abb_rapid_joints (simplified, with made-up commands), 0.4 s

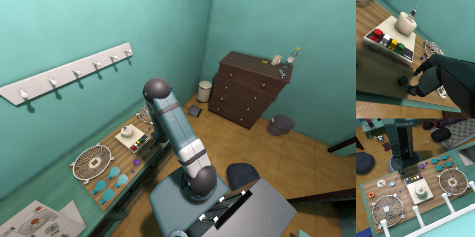R joints -1 47 133 -38 0, 483 25 842, 0 0 -100, 100 2 0, 21, tips 15 22 125, 15 72 126, 6 43 74. Torso joints 718. Base. Camera 5 131 1666, 54 -35 -77, -54 -84 0
MoveAbsJ [-1.4,47.2,133.3,-37.6,0.2], v10, fine, tool0;
g_MoveTo 21.2;
Set_thumb [15.0,21.6,124.6];
Set_index [15.5,72.0,125.6];
Set_middle [5.8,43.5,74.3];
Set_torso [718.4];
Set_base [0.0,0.0,0.0];

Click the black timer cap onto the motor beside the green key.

MoveAbsJ [-3.1,50.1,131.7,-38.9,0.2], v30, fine, tool0;
g_MoveTo 21.5;
Set_thumb [15.2,21.7,124.6];
Set_index [15.7,71.6,125.6];
Set_middle [5.7,43.6,74.5];
